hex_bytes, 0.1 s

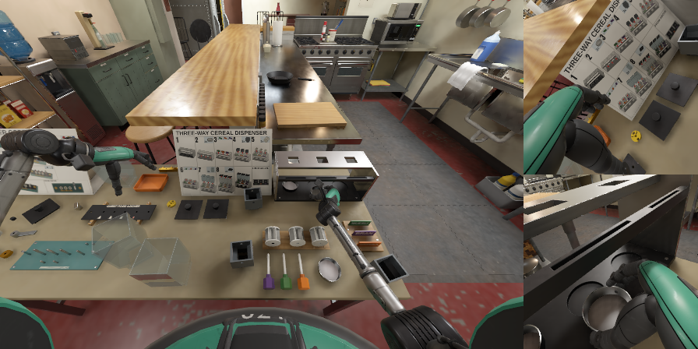R 261 624 494, -26 70 67, 91 -6 41, 65, tips 15 5 125, 23 86 126, 6 85 125, -10 43 56, -22 42 51. L -386 392 367, -1 100 1, -43 0 -90, 96, tips 15 12 123, 21 -106 124, 4 -106 125, -13 -107 122, -28 -104 102. Base. Head 0 45. Camera 1458, 0 71 70, 100 0 0

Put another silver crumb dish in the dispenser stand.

85983C85A80080080079A800800800800800800800800800800800800800800800800800800800800800000800800800800800800800800800800800800800800800800800800800800
